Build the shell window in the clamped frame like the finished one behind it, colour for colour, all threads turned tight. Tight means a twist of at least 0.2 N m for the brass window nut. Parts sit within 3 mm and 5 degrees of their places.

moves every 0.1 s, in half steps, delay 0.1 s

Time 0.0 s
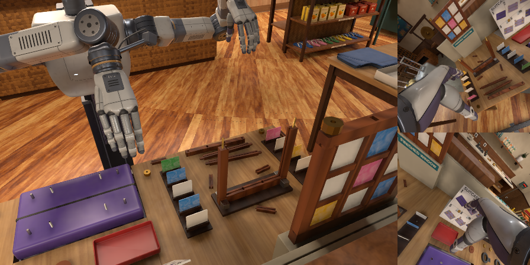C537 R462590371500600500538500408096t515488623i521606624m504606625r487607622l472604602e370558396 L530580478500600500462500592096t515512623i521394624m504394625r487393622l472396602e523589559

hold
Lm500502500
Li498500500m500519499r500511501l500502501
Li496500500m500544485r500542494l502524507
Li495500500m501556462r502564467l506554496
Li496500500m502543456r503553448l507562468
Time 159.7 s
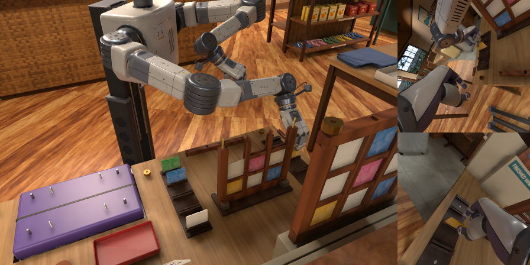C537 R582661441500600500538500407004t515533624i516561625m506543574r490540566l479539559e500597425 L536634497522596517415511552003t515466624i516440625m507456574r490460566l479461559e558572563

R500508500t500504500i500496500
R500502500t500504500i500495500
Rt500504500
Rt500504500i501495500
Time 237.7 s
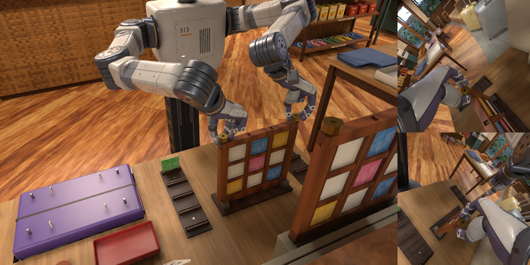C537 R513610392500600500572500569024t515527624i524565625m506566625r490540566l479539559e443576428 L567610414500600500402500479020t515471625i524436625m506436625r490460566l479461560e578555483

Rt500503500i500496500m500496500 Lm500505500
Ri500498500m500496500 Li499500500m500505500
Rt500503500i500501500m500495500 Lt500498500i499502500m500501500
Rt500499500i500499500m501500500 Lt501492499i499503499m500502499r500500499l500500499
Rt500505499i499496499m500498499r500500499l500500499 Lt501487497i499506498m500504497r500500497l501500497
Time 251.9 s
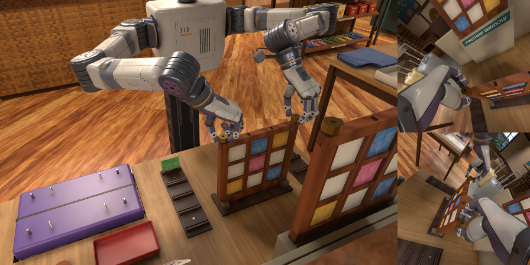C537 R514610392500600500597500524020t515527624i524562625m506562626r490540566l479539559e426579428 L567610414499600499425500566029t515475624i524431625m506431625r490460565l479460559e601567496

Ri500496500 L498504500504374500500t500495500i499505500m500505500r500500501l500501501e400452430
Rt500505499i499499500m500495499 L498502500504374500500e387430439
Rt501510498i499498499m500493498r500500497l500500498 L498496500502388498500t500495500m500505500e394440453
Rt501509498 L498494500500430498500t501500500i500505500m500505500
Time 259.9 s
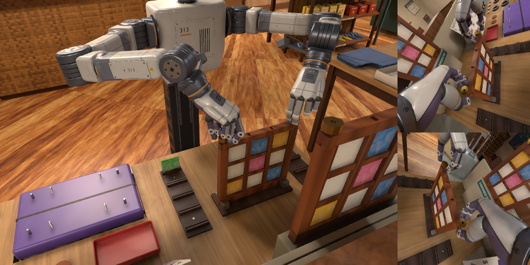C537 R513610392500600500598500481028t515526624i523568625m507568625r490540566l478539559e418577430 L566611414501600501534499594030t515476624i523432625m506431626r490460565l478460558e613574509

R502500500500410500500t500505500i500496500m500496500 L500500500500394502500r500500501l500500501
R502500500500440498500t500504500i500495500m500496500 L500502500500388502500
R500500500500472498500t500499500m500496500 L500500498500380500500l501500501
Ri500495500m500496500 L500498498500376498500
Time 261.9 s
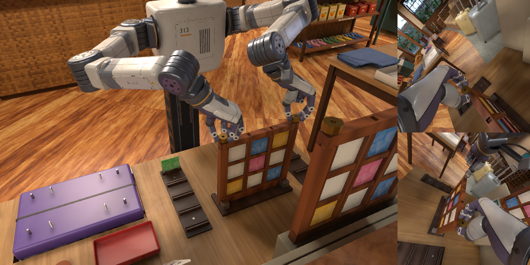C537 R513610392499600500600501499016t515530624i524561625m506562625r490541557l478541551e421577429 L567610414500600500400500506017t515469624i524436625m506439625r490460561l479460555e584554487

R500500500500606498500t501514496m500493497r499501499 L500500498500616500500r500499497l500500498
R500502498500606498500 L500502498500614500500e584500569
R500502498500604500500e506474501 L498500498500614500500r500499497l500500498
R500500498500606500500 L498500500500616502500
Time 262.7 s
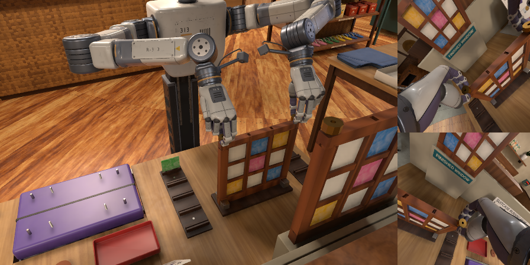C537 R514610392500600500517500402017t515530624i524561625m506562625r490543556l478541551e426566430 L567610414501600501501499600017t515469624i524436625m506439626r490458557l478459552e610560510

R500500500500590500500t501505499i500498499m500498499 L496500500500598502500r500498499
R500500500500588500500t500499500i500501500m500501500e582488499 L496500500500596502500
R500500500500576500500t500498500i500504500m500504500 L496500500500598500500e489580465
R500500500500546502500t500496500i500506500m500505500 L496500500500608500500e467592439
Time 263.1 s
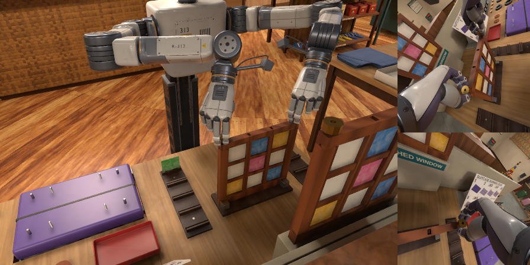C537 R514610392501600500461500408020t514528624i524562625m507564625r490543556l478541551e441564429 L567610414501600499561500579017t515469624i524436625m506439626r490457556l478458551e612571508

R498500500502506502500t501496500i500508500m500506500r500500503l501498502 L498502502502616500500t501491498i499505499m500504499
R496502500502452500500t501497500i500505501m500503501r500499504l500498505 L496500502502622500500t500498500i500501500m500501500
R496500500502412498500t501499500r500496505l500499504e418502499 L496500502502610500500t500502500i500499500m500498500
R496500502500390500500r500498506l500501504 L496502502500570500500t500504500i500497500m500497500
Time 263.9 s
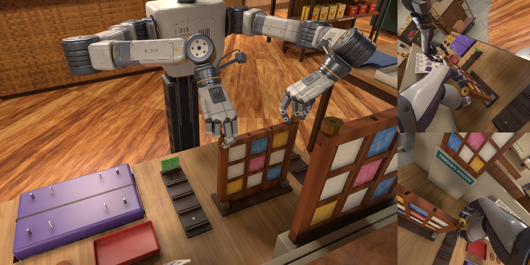C537 R514610392499600501554501416029t515524624i524569626m507569626r490541565l479539559e419569431 L567611414501600500595499532030t515476625i524431626m506431626r490458559l478459553e603580496

R500500500500394498500r500500501 L500498502498384502500r500500504l501503504e562482573
R500500498500398498500r500500501 L498498500498388502500t500499500r500500504l501502503
R498500496502402498500t500501500i500497500m500498500 L498500500498394500500r500500503
R500500498502404498500t500505500i500494500m500494500 L498502500500396500500l500500502
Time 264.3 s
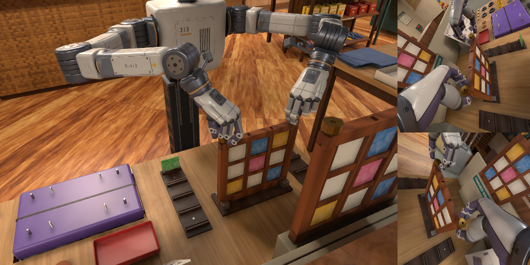C537 R513610392499600500595501469029t515525624i524568626m507568626r490540566l479539559e417575430 L567611415501600500547499588030t515476625i524431626m506431626r490459564l479462557e613576508

R502500500500404498500i500494500 L500498498500396500500r500500502
R502500500500414498500t500505500i500493500m500494500 L500500498500392502500r500500502
R500500500500448498500t499500500i500493500m500494500 L500500498500386500500l500499501
R500500500500478500500i499498499m500494499 L500500498500378500500r500501501
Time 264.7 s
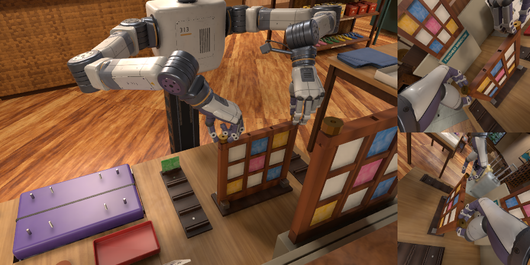C537 R514610392500600501597500522019t515528625i525562626m507562626r490540566l479539559e426580428 L567611414500600501478499597030t515475625i524431626m506431626r490459566l478461559e610569506

Rt500504499i499497499m500498499 L498498498500376500500
Rt501511497i499495498m499498498r500500499l500500499 L498498500500374500500e423480424
Rt502516496i499492498m499496497r500500497l500500497 L498500500500374498500e411476423
Rm499494497l501500497e496494500 L498500500502374498500t500494500i500506500m500506500e400452432
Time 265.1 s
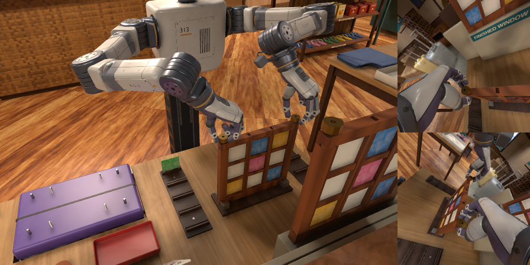C537 R514610392500600501597500524017t515529624i524562626m506561625r490540565l479539558e427580428 L567611414499600500413500550030t515475625i524431626m506431626r490460566l478461559e597565493

Rt501510498i498493498m500495498r500500497 L498502500502374500500e386436437
Rr500500497l501501497 L498498500502386500500t500494500i500506500m500506500e392442451
Rt501510497i498492497 L498496502502428500500t500500499i500506499m500507499
Rt502511497r500500497 Lt500498499i500502499m500502499
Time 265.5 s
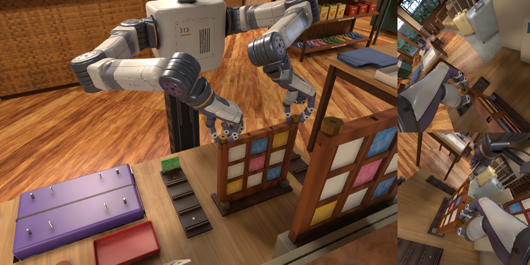C537 R514610392500600501597500524017t515530624i524562626m506561625r490540561l479540555e426579428 L567611414500600500402500480020t515471625i524436626m506437626r490460566l478461559e579556483

Rt502512497i499491497m500494498r500500497l500500498 L500500502500496500500t501492498i499505499m500504498r500500499l501500499
Rl500500498 Lt501485496i498506498m500505497r500500497l501500497
Rt501510497i499493498m500496498r500501497 Lt501484496i498507498
R498500500500502500500l500501498 L500500500500502500500t501489497i499506498m500504498r500500497
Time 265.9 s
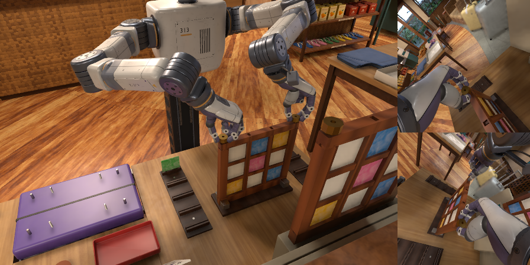C537 R514610392500600500597500524017t515529624i524562626m506560625r490540558l479540553e426579428 L567611414500600500402500479017t515469624i524437626m506438625r490460564l479461557e578556483

R498500500500530500500 L500500500500534500500r500500497l500500498e521484516
R498500500498572500500r499501499 L500498500500578500500r500500497l501500498
R498500500498600500500 L500498500500608500500r500500497l501499498
R500500500500606500500t502512497i498492497m500495498r499502499l500501500 L500500500500616500500r500500497l500499498e584486565
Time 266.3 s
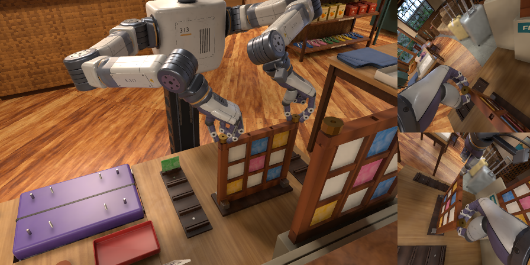C537 R514610392499600500599501486017t514530624i524562626m506561625r490541556l478541551e419577430 L567611414500600500402500520017t515469624i524437625m506438625r490460561l479461555e587553489

R500500500500606500500t503513497i498491497m500493498 L500500500500616500500
R500500500500604500500t503514496i498490497 L500498500500614500500r500499497l500500498e580504572
R500500500500604500500 L500498500500614502500
R500500500500606500500m499493497 L498498500500614502500l500499498
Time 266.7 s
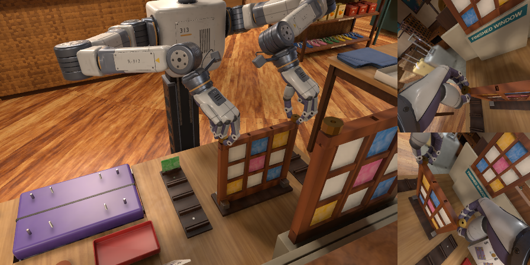C537 R513610392500600501567501426016t514530624i524561626m507561626r490543556l478542551e417570431 L567611414500600501444499583017t515469624i524437625m506438625r490460558l479460552e602554502

R500500500500606500500 L498500500498614502500t501488497i498508498r499499499e559536555
R500500500498602500500 L498498500498608500500t501486496m500506498
R500500500498594500500i499492498m500494498 L498498500498602500500i498509497r499499499l500499499
R500498500500590500500t502507499i499496499m500497499 L498498498500598500500r500499499
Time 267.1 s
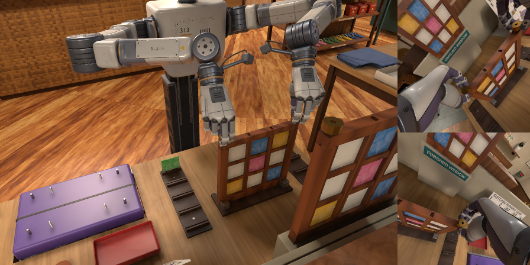C537 R514610392501600500507500400016t514529624i524561626m506560625r490543556l478542551e428566429 L567611414501600500512499599017t515468624i524437626m506437625r490459557l478459551e611561510

R500498500502588500500t501500500i500501500m500501500 L498498498500598500500t501491498i499507498m500505499e509570491
R500500500502582502500t500498500i500503500m500503500 L498498500498598500500t502489497i499507498m500505498r500498499e496586470
R500500502500556502500t500496500i500505500m500505500 L498498500500604500500t501490497i499506498m500503498e476588452
R500500502500520502500t501495500i500508500m500508500r500499502l500499502 L498500500500614500500t501491498i499505499m500503499r500499500
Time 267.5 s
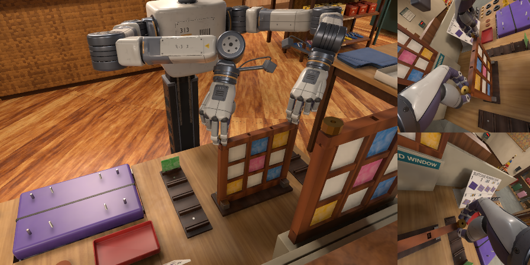C537 R514610392501600500456500410022t513526624i524563626m506563625r490543556l478542551e442565429 L567611414500600500571500571017t515469624i524437625m506438625r490457556l478458551e611576505

R498500500500468500500t502496500i500506500m500506500r500499504l501498503 L498500500500620500500t500497500i500502500m500501500r500501500
R496502500502422500500t502500500r501497505l501498505e430502500 L496498502498618500500t499502500i500499500m500499500
R496500500502394500500r500499506l500499503 L496500502500584500500t499504500i500498500m500497500r500501500
R498498502500386500500r500500504l500500502 L496500502500536500500t500505500i500495500m500495500
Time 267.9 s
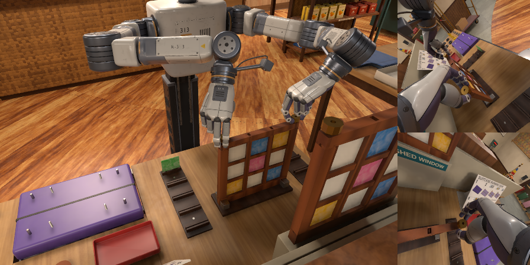C537 R513611392500600501494501400030t515524624i524569626m506569625r490540561l478540555e432565429 L566611414499600500600501506022t515473625i524436626m506437625r490458556l478458551e597579491

R500498502500384500500r500501504l500500502e408522510 L502500500500468498500t500504499i500495500m500494500r500501504l500501501
R502500504500386500500r500500502 L504502500500414496500l501502505
R504500502500390498500r500500502 L506502501500386498500r500501508l500502504e584498587
R502498502500392498500r500499501l500500502 L502500502500382500500t499500500l501502506
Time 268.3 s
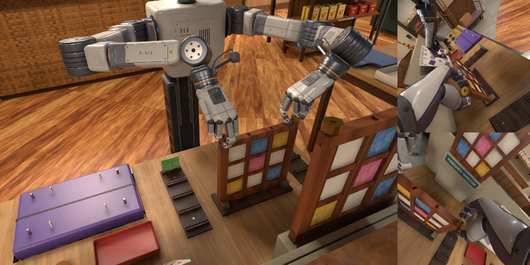C537 R514611392499600501564501424029t515525624i524569626m506569625r490541565l478540557e418570431 L567611414501600500589499545031t515476624i524431626m506431626r490459560l478460554e606580499

R500498498500398498500 L500498500498388502500t500499500
R498502498502404498500 L498500500498396500500r500500502l501500504
R500502496502408498500t500505500i500493500m500495500l501500501 L500500500498400500500r500500502l500500502e517456531
R502500498500406498500 L500500500500398500500e501462508
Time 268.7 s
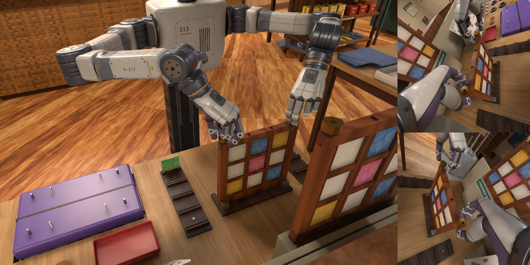C537 R513610392499600501598501478028t515525624i524568626m506568625r490540566l478540559e418576430 L566611414501600500538499593030t515476624i524431626m506431626r490459565l479461559e613574509

R502500500500406498500t500505500i500493500m500495500 L500500500500396502500l500500501
R500498502500432498500t500504500i500493499m500495500 L498498498500388500500
R500500500500466500500t500499500i500498499m500495500 L500500498500382500500
Rm500495500 L498500498500376500500
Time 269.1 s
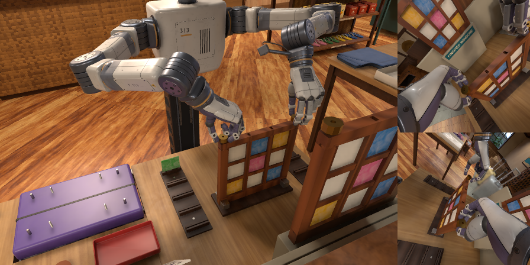C537 R514610392500600501597500524019t516528625i524561626m506562626r490540566l479539559e426580428 L567611414500600501466499594030t515476624i524431626m506431626r490459566l479461560e609568504

Rt499505499i499497499m500498499 L498500498500374500500e428476426
Rt500512497i499494499m500497498r500500498l500500498 L500500498500374498500
Rt500513497i499493499r500500497 L500500500502374498500t500497500i500505500m500504500e408472427
Rm500495498l501500497 L498502500502376500500t500496500i500506500m500505500e396454434
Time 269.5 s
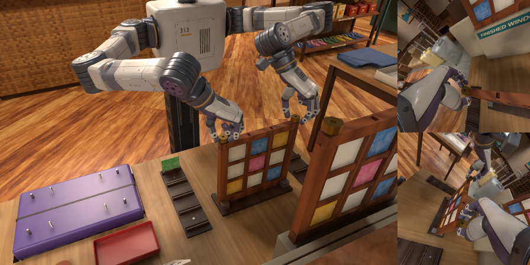C537 R514610392500600500597500524017t516529624i524561626m506562626r490540564l479540558e426580428 L567611414500600500404500529027t515474624i524433626m506432626r490459566l479461560e594564490

Rr500500497 L498500500502376500500i500506500m500506500e387442443
Rt500512497i498493498r500500497l501501498 L498498500502410500500t500496501i500506500m500506500e415458463
Rl500500498 Li500506500m500506500
Rt500513496i498492497m500494497r500500497l500500498 L500500502500490500500t500496500i499501499m500501499
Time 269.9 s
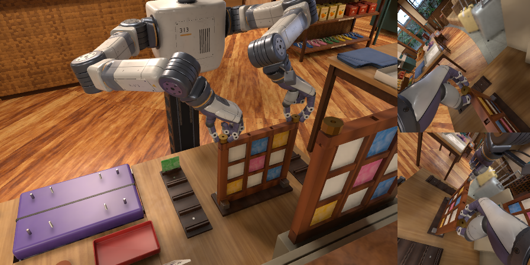C537 R514610392500600500597500524017t516530624i524561626m506562626r490540561l479540555e426579428 L567611414500600500402500479019t515471625i525437626m506437626r490459566l479461560e579556483

Rt500514496m500493497l500500498 Lt500497499i499504499m500502499
Rt500515496i499491497r500501497l500501498 Lt500491497i498506498m500504498r500500499l500500499
Rl500501498 Lt501486496i498510498m500507498r500500497l501500497
R500500498500516500500t501521493i498489496m499491496l500501498 L498500500502518500500t502480493i498513496m499510496
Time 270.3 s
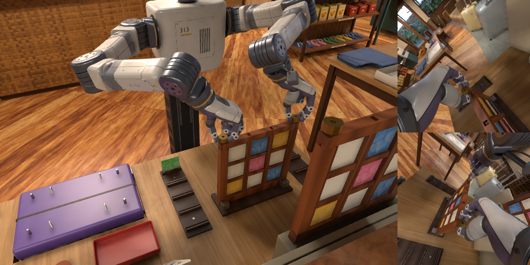C537 R514610392500600500597500524016t516530625i525560626m507562625r490541558l479541553e426579428 L567611414500600500402500479017t515470624i524438626m506438625r490459565l479461559e579556483

R500500498500556500500t502528489i497485494m499487494r500501499 L500500500500560500500t503472489i497517494m499513494r500500497
R498500498500592500500l500501499e437474513 L500500500500598502500r500500497l501500498e571476552
R498500500498608500500t502529489m499486494r499501499 L500498500500616502500t501478493i497514495m500510496l500500498
R500500500498606500500t503528489i496485494r499501499 L500498500500616500500t501480493i497513495m500509496r500500497l500500498
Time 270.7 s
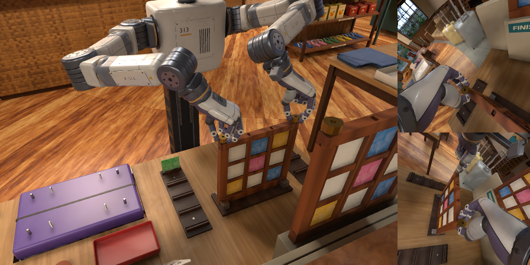C537 R513610392499600500597501476014t514531624i525559625m506561625r490541557l478542551e417576430 L567611414500600500405500531015t516469624i525439626m506439625r490460561l479461556e589553491

R500500500500604500500 L500500500500614500500t501477492i497515495m500510496r500500497l500500498e584506569
R500500498500604500500e514476499 L500500500500614500500t502473489i497517493m500513494l500499498
R500500498500608500500 L500500500500616502500r500499497l500499498
R500500498500608498500 L498500500500618502500l500499498e565534563
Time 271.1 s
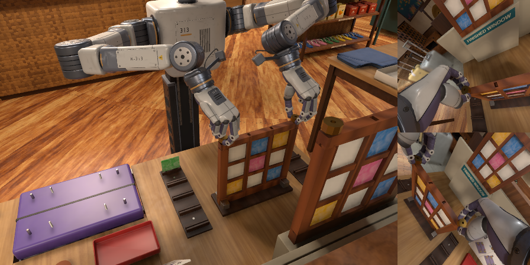C537 R514610392499600501559501419014t513531624i525559625m505561625r490542556l478542551e418570431 L567611414501600501453499588014t516468624i526439626m506439625r490459559l479460553e604556503

R500500498498602500500 L498498500498612502500i495516494
R500500498500596500500t506528489i496485494r500501499e572470494 L498498500498604502500
R498500498500592500500t504519494i497490497m500491497 L498498500498598502500r499499499l500499499
R498500498500588500500t501505499i500498499m500498499r500500499 L498498500500596502500
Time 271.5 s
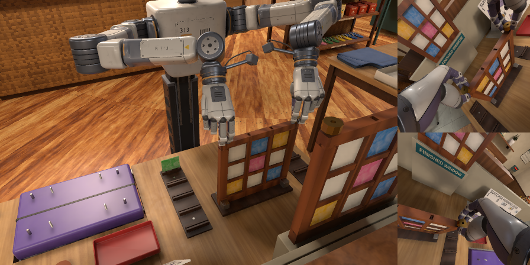C537 R514610392501600500498500400014t514530624i524559625m505561625r490543556l478542551e431566429 L567611414501600500522500598015t515468624i524439626m506439625r490459557l479459552e612564510

R498500500500588502500t500499500i501501500m500502500r500499500 L498498498500598500500e500568482
R498500500500568502500t500497500i501503500m500504500 L498498498500602500500e482588457
R500500500502536500500t500495500i500508500m500507500r500499502l500500501 L498498500500610502500e460584435
R498502500502488500500t501494500i500509500m501507500l501498503 L498498500502616502500t500486495i499509497m500507497
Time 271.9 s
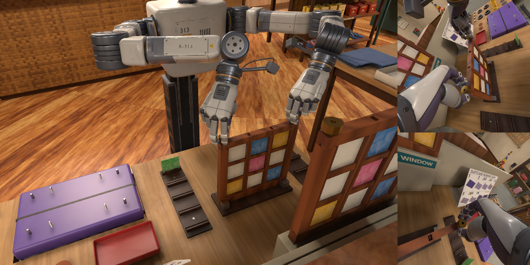C537 R514610392500600500455500411022t513527624i525563625m505565625r490541556l478542551e443565429 L567611414501600500578500562015t516468624i524438626m506439625r490458556l478459551e609578503

R498500500502438500500t501497500i499507500m501504500r500499505l500499503e444500499 L498498500500622500500t499500500i500501500m500501500
R496500500500402500500i499503500l501498505 L496498502500600500500t500502500i500498500m500498500
R498498502500388498500t501501500m501500500l500499503 L496500502500556500500t500504500i499496500m500496500
R498502504500384498500r500501504e404520508 L500500502500494498500t500506499i500491499m500492499r500500502l500501501
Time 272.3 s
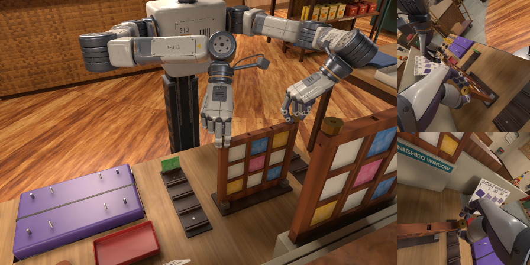C537 R513611392500600501505501400030t514524624i524569625m506569625r490540561l478540556e429567429 L566611414499600500600501503021t516473625i524437626m506437625r490458556l478459551e596579490

R502498502500384498500l500500502 L504500500500434498500i500493500m500493500r501503503l501503503
R502500502500386500500r500501503 L504502502500398498500t499503500i500496500m500496500r500501506l501502505
R502498502500390498500r500500502 L502502502500386500500t499500501r500501504l500501503e573494580
R500498500500394498500l501500502 L500500500498388500500r500500503l500500502
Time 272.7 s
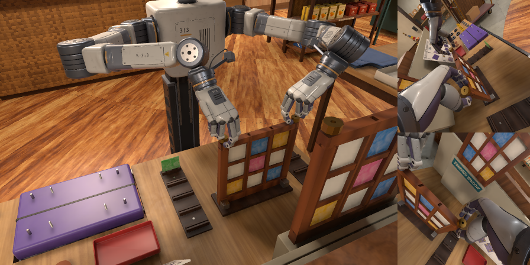C537 R514611392499600501572501431030t515524625i524569625m506569625r490541565l478540558e417571431 L567611414501600501584499554032t515477624i524430626m506431625r490460561l479461555e607580501

R498500498500398498500r500499501 L498498500498392502500t500498500i500501499r500500502l500499503
R500502498500402498500t500505500i500495500m500495500r500499501 L498502500498396502500r500500502
R502502498500406498500t500506500 L500500500500398502500r500500502
R502500500500406498500i500495500m500495500 L500500498500398500500m501500500r500500502l500500502e496474498
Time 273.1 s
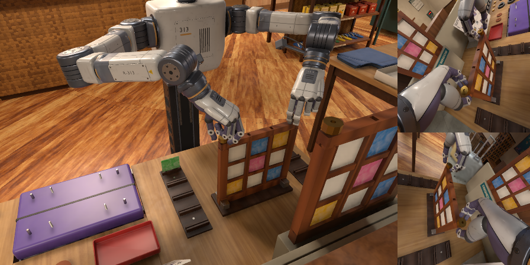C537 R513610392499600500599501489023t515528625i524566625m506565625r490540566l479539560e419578430 L567611414501600500529499596029t515475624i524431625m506431625r490460564l478460558e613574509

R502500500500424498500t500505500i500495500m500495500 L500500498500394500500r500500502
R500500500500456500500t500500499i500495500m500495500 L498500498500388500500
R500500500i500495500m500495500 L500498498500382500500l501501501
Rt501507498i499497499m500498499 L498500500500378500500e438474433
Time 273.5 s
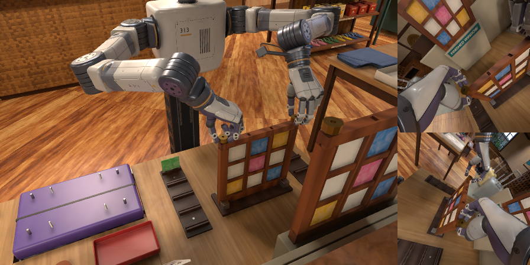C537 R514610392500600500597500524019t515528624i525562626m506561626r490540566l479539560e426580428 L567611414500600500458500591029t515475624i524431625m507431625r490460566l478461560e608570503

Rt502519495i498493497m500494497r500500498l500500498 L500500500500376500500t500495500i500503500m500505500e424470426
Rt503529490i497489495m499490494r500500497 L498500500502376498500e414470427
Rt503530489i498486495m499488494l501500497 L498500500502402498500i500503500m500505500e425470444
Rm499487494r500500497 L498500502502444498500t500496500i500503500m500505500
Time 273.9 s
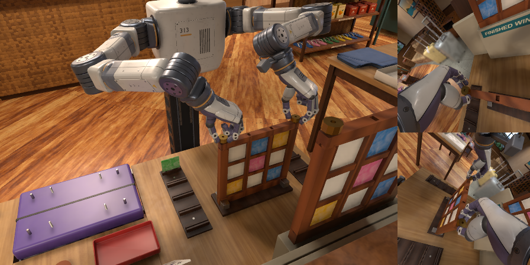C537 R513611392500600500597500524015t514531624i524562625m506561625r490540564l479540557e426580428 L566611414500600500406500535022t515471624i524434625m507435625r490460566l479461560e594565490

Ri498485495r500500497l501501498 Lt500501500i500503500m499500500
Rl500500498 L502500502i500504501
Rr500500497l500500498
R500500500500506500500 L500500500502508500500t501492498i499501499m500504498l500500499
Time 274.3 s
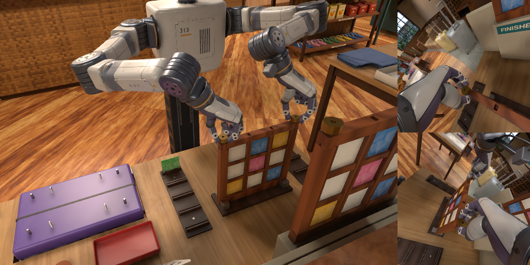C537 R513610392500600500597500524015t514531624i525562625m506560625r490540561l479540555e426580428 L567611414500600500404500527022t515472624i524437626m506435625r490460566l479461560e591563488

R500500500500542500500t504528489r500501497l500501498e462486507 L500500500500544502500t502482495i498506497m500509497r500500497l500500498
R500500500500582500500 L500500500500582502500t502482495m500509497l501500497
R500500502500604500500 L500500502500604500500t501482494i499508497m500508497r500500497
R500500502500606500500t505527489r500501498l500501498 L500500500500608500500t501481494i499509497m500508497r500500497l501499497e568512567
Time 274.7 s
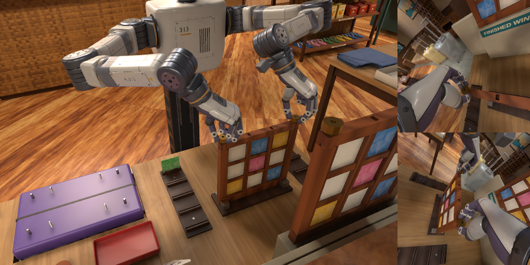C537 R513611392499600500598501481015t513531624i525562625m506561625r490541558l479541553e418576430 L567611414500600501425500566017t516469624i523436625m506438624r490460563l479461557e600564496

R502500500500604500500 L500500500500606500500t500479493i499511497m500509497r500500497
R502500500500604500500 L500498500498604502500t500480493l500500498
R502500500498606500500r499501499e528460498 L500498500498580500500t499482494i499509497m500508497r500500497l500500498
R502500500498610500500 L500498498498544500500t499483494l500500498
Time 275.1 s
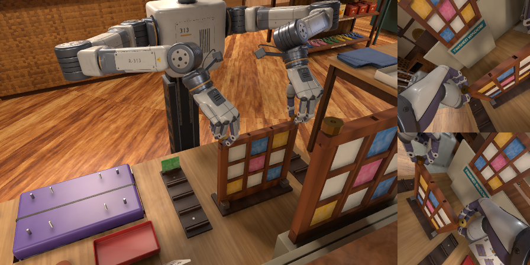C537 R513611392500600501563501422015t513531624i525562625m506560625r490542556l478542551e417570431 L567611415500600500481500598016t517468624i524436625m506439625r490460560l479461555e610568507

R502500500498614500500 Lr500499497l500499498
R502500500500616500500t506526490m500488494r500501500e590472491 Lt499480493i498511497m500509496l500499498
R502500500500616502500t503513497i498493498m500494498 Lt499477491i498512496m500511495l500499498
R502500498500616502500t500499500i500501500m499500500r500499500e608480499 Lt500475490i498513496m500512495r499499499
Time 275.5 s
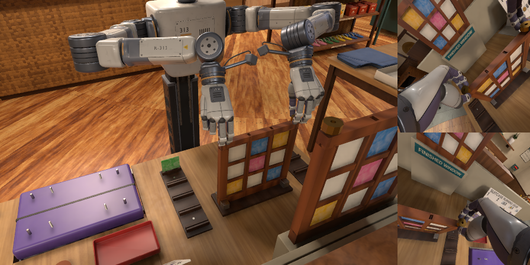C537 R513611392501600501492501400015t513531624i525562625m506561625r490543556l478542551e432565429 L567611414501600500486500599016t516468624i523436625m506439625r490459557l479459552e611568507

R502500500500588502500t500498500i500503500m499502500r500499500 Ll500499499
R502500500500548502500t500496500i500505500m500504500 Lt499475490r500499499
R500500500500488502500t502495500i500507500m501507500r500499502l500499502 Lr500499499
R498500498500434502500t502495500i500505500m501507500r500499504l501498503
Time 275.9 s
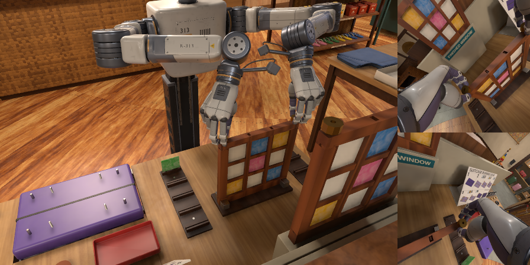C537 R514611392501600500459500409024t513527624i524566625m506565625r490541557l478541551e442564430 L567611414500600500486500599016t516468624i524437625m506439625r490458556l478459551e611569507

R496500500500400500500t502498500l501498505e408504502
R496500500500388500500i499500500m500501500r500499506l500499504
R498500500500384500500i499500500
R500500500500384500500r500500504l500500502
